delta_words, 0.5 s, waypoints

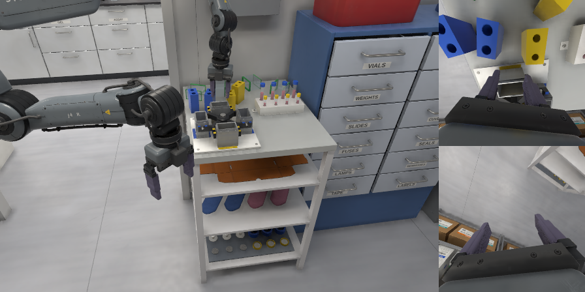R -118 503 543, 0 100 0, 67 0 74, 94. L -1 565 1141, -1 100 0, 98 1 -18, 51. Base. Camera 679, -1 59 81, 100 1 0

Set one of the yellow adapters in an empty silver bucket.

R right 0 L right 80 away 150 cw 21 B500500500
